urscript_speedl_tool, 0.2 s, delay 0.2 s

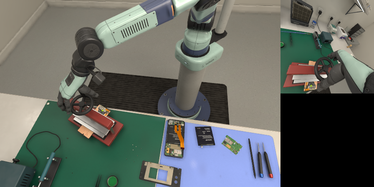R -266 549 332, 1 100 1, -84 1 -54, 96, tips 15 -11 123, 21 103 125, 4 106 125, -13 106 122, -28 104 103. Camera 742, -8 83 55, 100 9 0

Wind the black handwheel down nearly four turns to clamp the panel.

speedl(in_tool([-0.003, 0.001, 0.010, 0.01, 0.03, 0.06]), a=5)
rq_move(17)
set_thumb([0.000, 0.020, 0.001])
set_index([0.000, 0.020, 0.001])
set_middle([-0.001, 0.035, -0.001])
set_ring([0.000, -0.001, 0.000])
set_little([0.000, -0.005, 0.003])
